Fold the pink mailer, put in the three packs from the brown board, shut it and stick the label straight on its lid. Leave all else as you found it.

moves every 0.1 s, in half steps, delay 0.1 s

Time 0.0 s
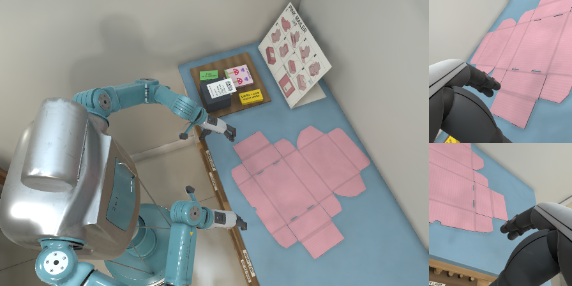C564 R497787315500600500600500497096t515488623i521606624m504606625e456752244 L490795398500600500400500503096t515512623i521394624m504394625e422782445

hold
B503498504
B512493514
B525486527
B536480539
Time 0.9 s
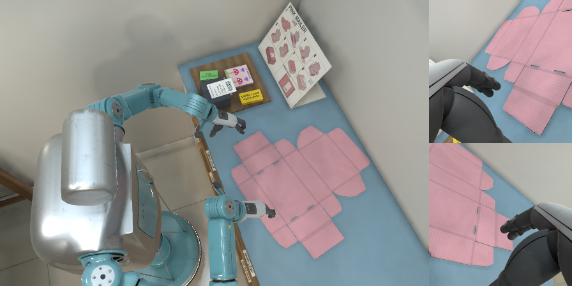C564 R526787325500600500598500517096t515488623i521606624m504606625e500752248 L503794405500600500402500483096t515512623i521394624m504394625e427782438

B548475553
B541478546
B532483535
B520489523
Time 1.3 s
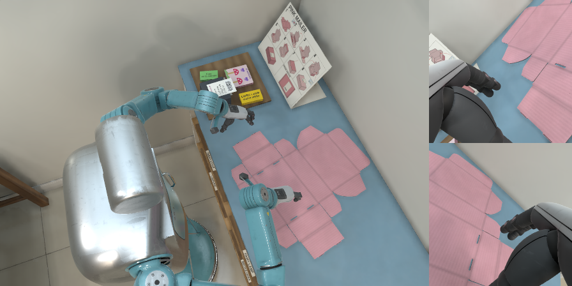C564 R545788336500600500595500531096t515488623i521606624m504606625e530752256 L511795412500600500405500469096t515512623i521394624m504394625e431782433

B508495510
hold
hold
hold
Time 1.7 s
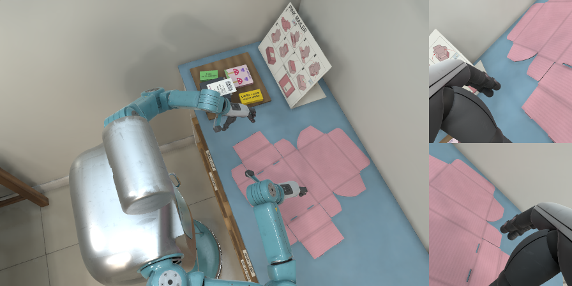C564 R546787337500600500594500533096t515488623i521606624m504606625e533752257 L511794413500600500406500467096t515512623i521394624m504394625e431782433

hold
hold
hold
R535526494493496506500 L533534498494492504500t500499500i500501500m500501500
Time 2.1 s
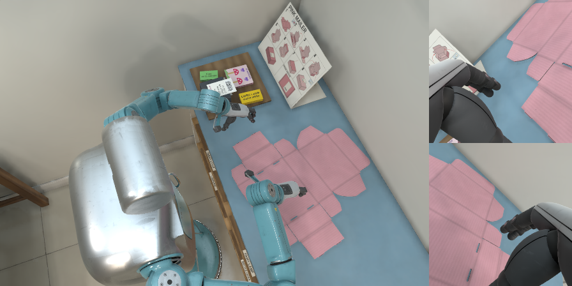C564 R547787337500600500594500533096t515488623i521606624m504606625e533752257 L511795413500600500406500467096t515512623i521394624m504394625e431782433

R572554487489492513500t500502501i500498501m500498500 L569570495488482508500t500495501i500504501m500502500
R589568481489490517500t500505501i500497501 L585586491489478511500t500498501i500501501
R587566476492488514500t500502501i500498501 L582584487494480510500t500492502i500506502m500502500
R583564475496488511500m500498500 L579584486498480510500t500499501i500502501m500504500
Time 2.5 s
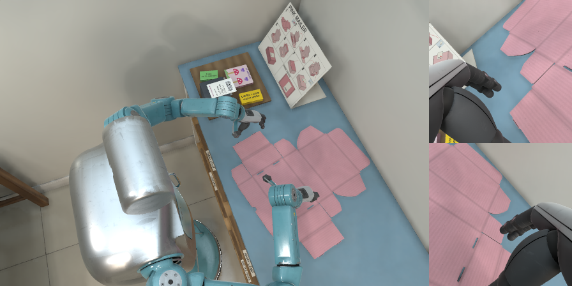C564 R563800333490599492591513539096t515492624i521603625m504605625e533754255 L526811411493599492411490455096t515508624i521397625m504396625e443787423

R584564473499488508500t500499500i500499500m500498500 L573580484503482510500m500503500
R585566471502486505500t500501500m500498500 L547552489504490506500
R583566468504486501500t500502501i500499500m500498500
R580562467505488498500t500505501i500502499m500499500
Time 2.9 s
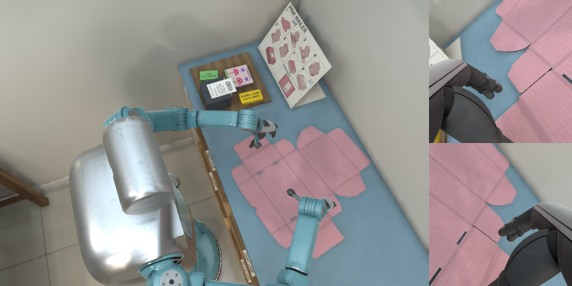C564 R580814327485598490586517548094t515492624i521598626m504603625e532757256 L536822409488599493416486447093t515507624i521399626m504398625e452789416

R572558466507488494500t500510502i500499500m500497500
R546538477t499500500i500504499m500499500 L502502501500500500500
R519514490t500497499
Rt500495499
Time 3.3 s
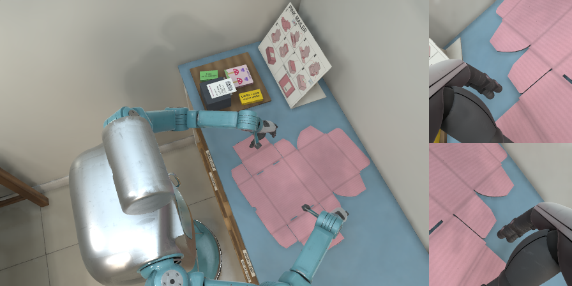C564 R590822323488599492584514553090t515495625i521599626m504601625e531760257 L536822409488599493416486447094t515508624i521399626m504398625e452789416

hold
hold
L501500498
hold
hold
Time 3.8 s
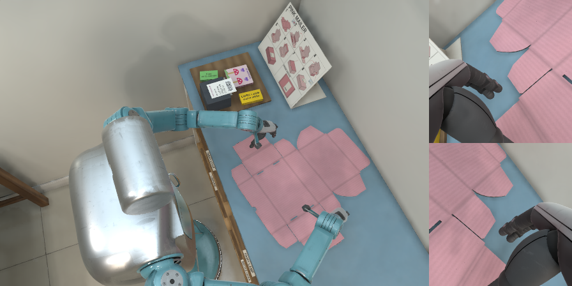C564 R590822323488599493584514552093t515493624i521601626m504601625e531760257 L536822409488599493416486448094t515508624i521399626m504398625e452789416

hold
R499500502
Re491518505
Re486536509
Re482542512
Re481540516
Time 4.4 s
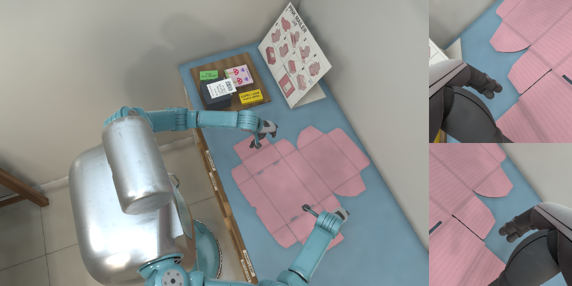C564 R590822323488599493584514552093t515493624i521601626m504601625e528766259 L536822409488599493416486448094t515508624i521399626m504398625e452789416

Re479538520
Re479536522
Re479536526
Re478534528
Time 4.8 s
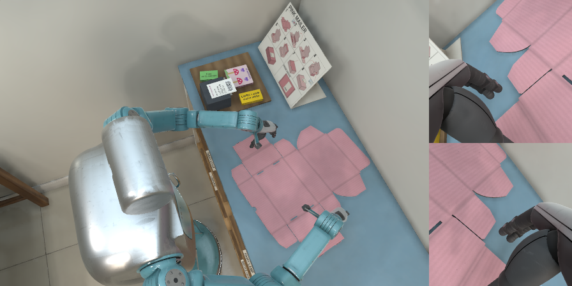C564 R590822323488599493584514552093t515493624i521601626m504601625e524774263 L536822409488599493416486448094t515508624i521399626m504398625e452789416

Re479530532
Re478526534
Re480522533
hold
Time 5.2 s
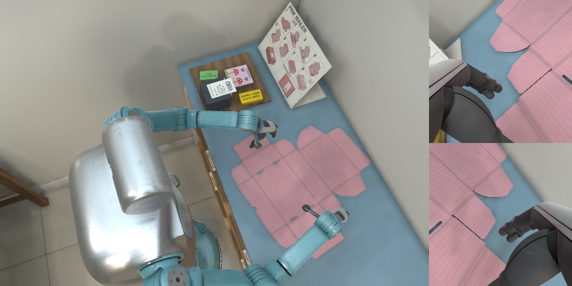C564 R590822323488599493584514552093t515493624i521601626m504601625e519779270 L536822409488599493416486447094t515508624i521399626m504398625e452789416

hold
hold
R504528500 L505528504
R508556501 L507554509
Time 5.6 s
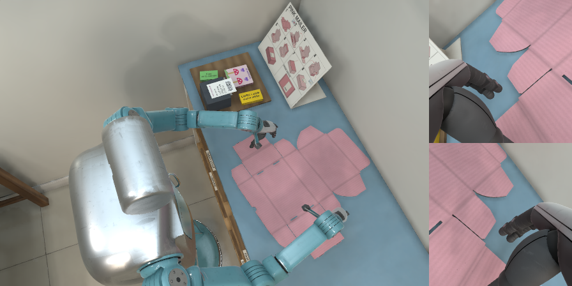C564 R590822323488599493584514552093t515493624i521601626m504601625e519780271 L537822409489599493416487447094t515508624i521399626m504398625e452789416

R506558502 L504556506
R503540503 L501542503
R499526502 L500528500
R497518501 L499518497
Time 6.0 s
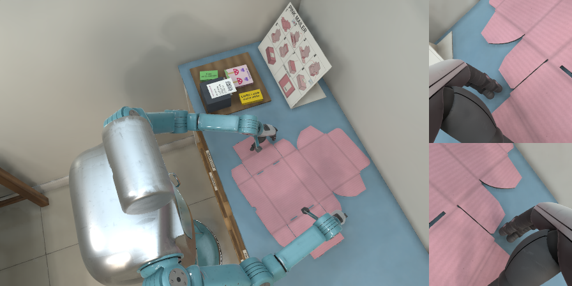C564 R591833323488599493584514552093t515493624i521601626m504601625e518780273 L537833410488599493416486448094t515508624i521399626m504398625e451791414

hold
R498508499
L500508500
hold
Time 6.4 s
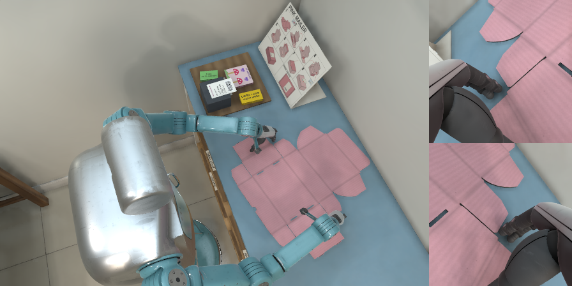C564 R591834323490599493584513552093t515493624i521601626m504600625e517781273 L538834410490599494416488447093t515508624i521399626m504399625e450791414

R495506496499502504500m501502501 L500506500497502503500
R476506484499514504500 L507506498497512503500
R453506471499526502500 L514506497499522502500
R440506466499528504500m500498501 L515504495499526502500m501498501
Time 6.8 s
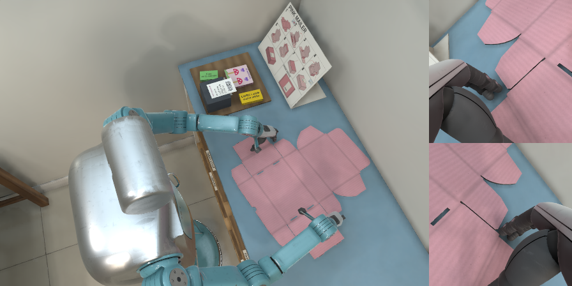C564 R587833321489599494589512544095t515493624i521602626m505605625e513786269 L539834410489599494412488454092t515508624i521399626m503401625e451790415

R440504468499524504500m500497501 L513504494499526504500
R438504471499516504500i500499500m499496501 L506504496499520504500m502497501
R441504475499510504500m499496500 L498504495497514501500
R461504485m499496500
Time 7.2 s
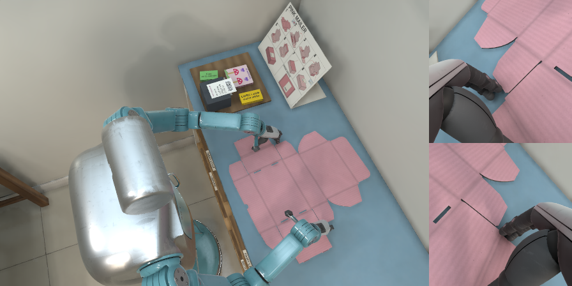C564 R574833315489599496594512533093t515493624i521600626m504602626e504794261 L540833409488599496406487467093t515508624i521399626m504399626e452789416

Ri501501499m500497500 Lm501498500
Ri501502498m500499500 Li500500499
Ri501503497
Ri501505497m500501500 Li500500499 B499500500
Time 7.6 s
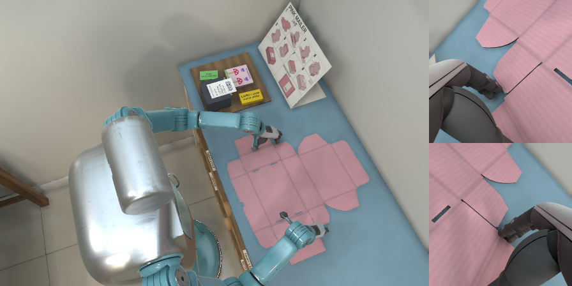C564 R573833314488599496594513532092t515493624i521599626m504600625e503794260 L540833409488599496406488468093t515508624i521401626m504399626e452789416

Ri501506496 Li501498498 B491501500
R498504499 Li501496497m501499500 B477501500
Ri500500501 B463501500
Ri499497503 Li501495496m500505501 B451501500
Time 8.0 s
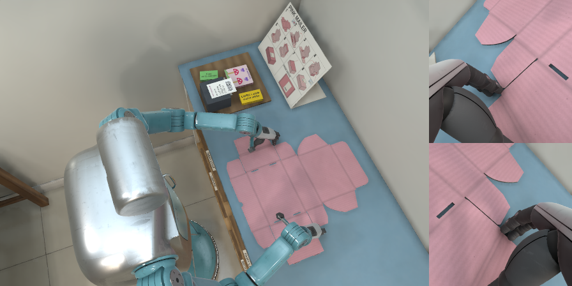C564 R565833312488599496594513532096t515493624i522605623m504605625e494794257 L533833407489599496406488468096t515508624i521400625m505394625e443789414

Rm501495501 Li500495497m500505501 B445501500
Li500497499m500506501 B445501500
Ri500497501m500495501 Li500501502m500506501 B450501500
Li500503503m500506501 B460501500
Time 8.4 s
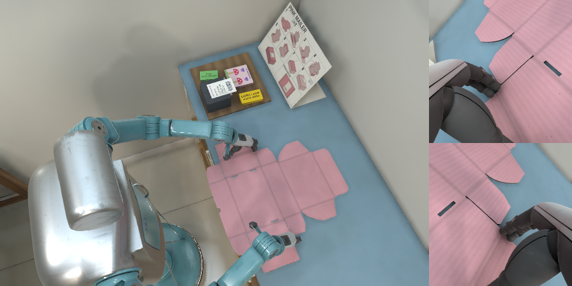C564 R541833304488599496594512532094t515493624i521601626m504601625e471794250 L509833399488599496406488468096t515508624i522395623m505397625e420789406

Rm500497500 B473500500
Li500503501m499504500 B489500500
Ri500500499
Li499502501m499502500
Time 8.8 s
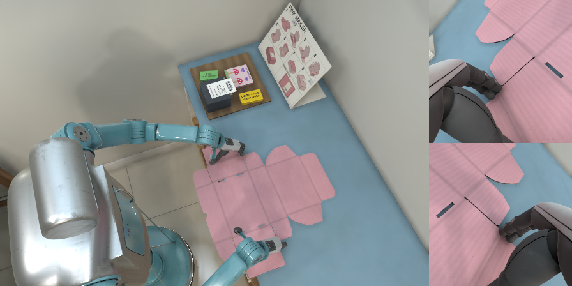C564 R534833302488599496594513532091t515493624i521599626m504598625e465794248 L502833396488599496406487468092t515508624i521400625m504402625e414789404

Lm499500500
Rm500504501 L498504499i500498500m500498500
Ri500502499m500504501 Lm500497500
Ri500501500m500505501 Li501498499
Rm500506500 Li501497499
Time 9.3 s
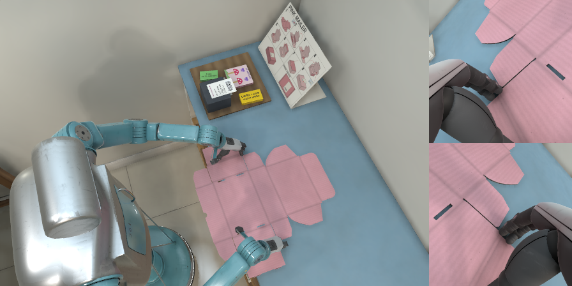C564 R535833302488599496594513532091t515493624i521601625m504597625e465794248 L503833396488599495406487468092t515508624i521401626m504400625e414789404

Rm500507500
Rm500507500 Li501496498
Rm500505500 Li500495498
R498502499500500500500 L498502499500500500500i501495497
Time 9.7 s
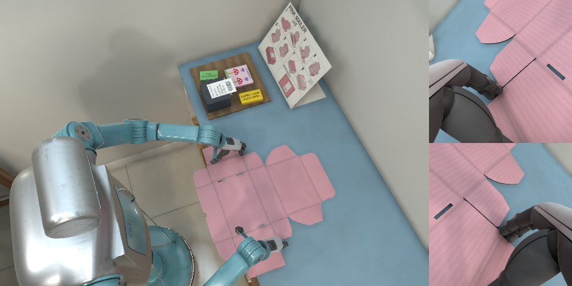C564 R535833302488599496594513532093t515493624i521601625m504601625e465794248 L502833396488599495406487468092t515508624i521402626m504399625e414789404

R494502498 L494502498i501494497
R493502497i500500501 L493502497i501494496
Rm500501500 Li501493496
R501490498m500499500 L499492497498500499500
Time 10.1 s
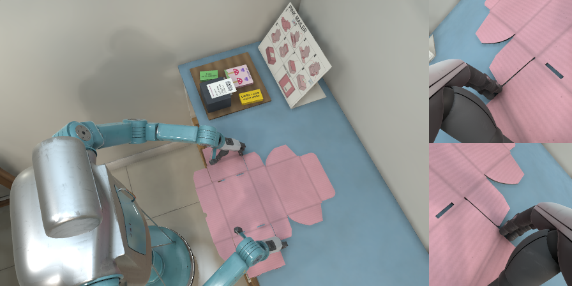C564 R534833302489599496594512532096t515493624i521603625m504605625e464795247 L501833396489599496406488468094t515508624i521397625m504399625e412789404

R510466497501500503500i500498501m500498500 L504472495496496499500i500497498
R518454498509504506500m500497500 L504466480491490490500t500501500i500500501m500499500
R518462498518508509500m500497500 L498478450481482477500i499503503
R516476498527512513500 L493494426471474469500t500502500m500497500
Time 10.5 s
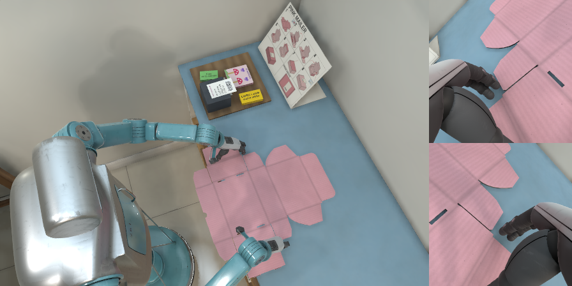C564 R536827302486599500594514531094t515493624i521600626m504603625e467793247 L502829393495599490407491464096t515508624i522394623m504399625e410792403

R515484495536514518500i500501499 L491500413468470466500i500502502
R515490495541516521500 L491502408468470466500t500502499i500499500m500497500
R513492494543518521500 L491504402468470466500i500499500
R510496495543518521500 L490504399468472466500t500503499i500498499m500498500e445538420
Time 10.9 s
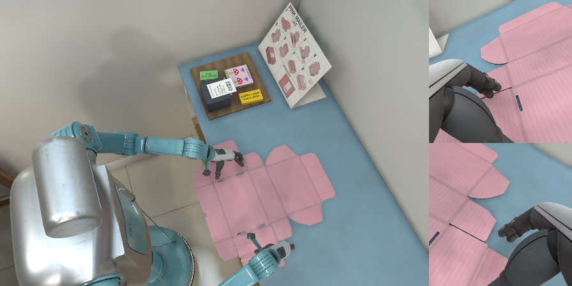C564 R538823302474592529595519525092t515493624i521597627m504602625e467793247 L501828373523592470416503445096t516510624i521396625m504395625e398802389

R510498495543518521500 L491504393471474469500e457524436
R510500496543520521500 L493508398479480477500e476514456
R510502497543520521500 L498520413490490487500e499506476
R511506500543518521500 L498530439e510500496
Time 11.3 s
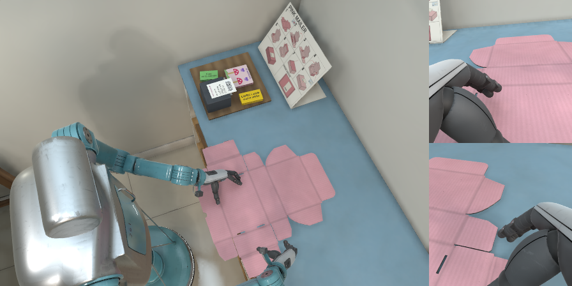C564 R540822302467573560594527519091t515493624i521597627m504602625e465794247 L500829351546579460428507431096t515513623i521398626m504394625e393806378

R513506501541518521500 L497534469498500499500e506496507
R512510503541518521500t500498499i500507498m500502500e497502503 L495528491e500498506
R512516507541518521500e499500497 L496516499
R514524508541520521500t500495499i501509498m500505500e504498501
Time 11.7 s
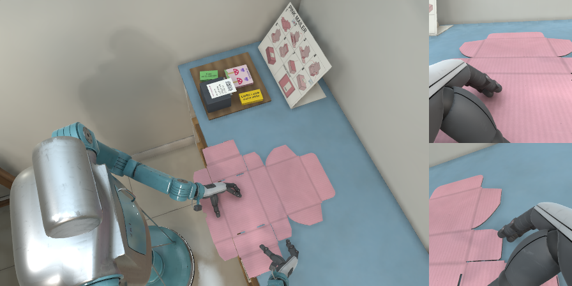C564 R543823304467545583592536517093t515492624i521599626m504602625e465794248 L500834345547578460428508431096t516513623i521399626m505393625e393805379

R517528511543520521500e507496514
R513526511536516517500 Lt499500500
R506516507518508509500
hold
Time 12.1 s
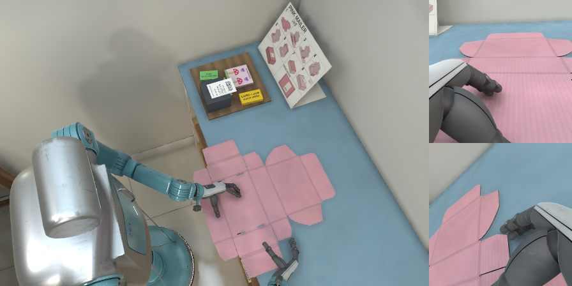C564 R546827306474516595588544517096t515488623i522606624m504606625e466794251 L500834345548578460428508431096t516513623i521399626m505393625e393805379

Lt499499500
Lt498499500m499502501
hold
Lm498502501
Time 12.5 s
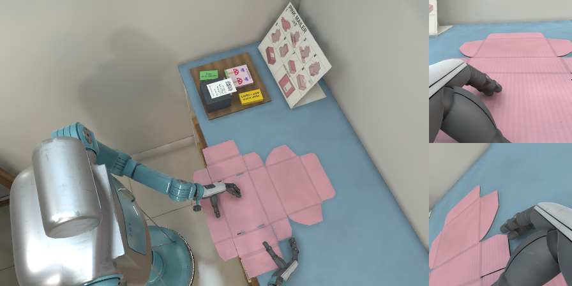C564 R546827306474516595588544517096t515488623i522606624m504606625e466794251 L500834345548578460428508431096t516512623i521399626m505393625e393805379

R503502499
Lm498503500
hold
hold
hold
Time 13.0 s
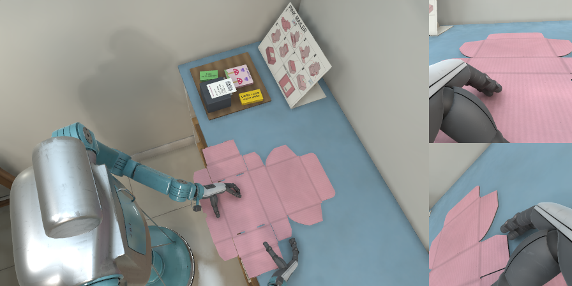C564 R546827306474516595588544517096t515488623i522606624m504606625e467793251 L500834345548578460428508431096t515513623i521399626m504393625e393805379

Lm498504501
hold
hold
Lt499498500
Lm498504502
Lt499497500
Lt499497500m499505502
Lt499496500
Lt499496501
Lt499496501
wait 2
Lm498505500
